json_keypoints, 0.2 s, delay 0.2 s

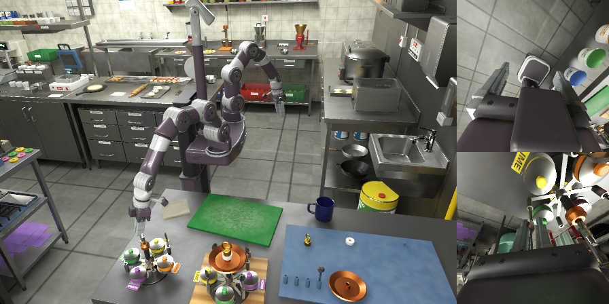R -160 -661 144, -20 -20 -96, 66 -75 2, 16. L 317 387 234, 19 -10 -98, 32 -93 16, 94. Base. Camera 444 -1517 1041, -21 84 -50, 97 22 -5
{"right": {"points": [-136.0, -637.2, 259.4, -171.9, -647.7, 144.0, -148.2, -674.5, 144.6]}, "left": {"points": [294.4, 399.1, 351.3, 335.1, 333.4, 243.3, 298.2, 439.7, 224.9]}, "base": [0.0, 0.0, 0.000]}

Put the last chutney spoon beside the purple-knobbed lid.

{"right": {"points": [-110.8, -632.4, 297.6, -146.8, -642.8, 182.2, -123.3, -669.8, 182.8]}, "left": {"points": [294.3, 399.5, 351.2, 335.1, 333.8, 243.2, 298.2, 440.1, 224.8]}, "base": [-0.2, 0.1, 0.000]}
